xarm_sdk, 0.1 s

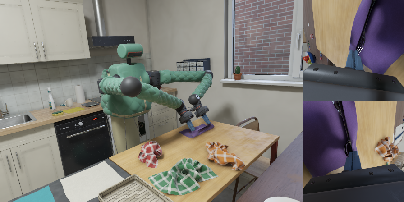R 657 102 176, 61 0 -79, 79 0 61, 2. L 666 271 181, 61 0 -79, -79 0 -61, 2. Base. Camera 1498 -898 707, -77 60 -23, 63 78 -8
right.set_servo_cartesian([657.0, 101.8, 176.1, 142.3, 0.0, 90.1])
right.set_gripper_position(13)
left.set_servo_cartesian([666.3, 271.2, 180.6, -142.2, 0.0, -90.0])
left.set_gripper_position(14)
base.move(0.0, 0.0, 0.0)

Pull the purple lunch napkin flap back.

right.set_servo_cartesian([650.6, 101.9, 173.2, 138.8, 0.0, 90.1])
right.set_gripper_position(2)
left.set_servo_cartesian([659.9, 271.4, 177.4, -138.7, 0.0, -90.0])
left.set_gripper_position(18)
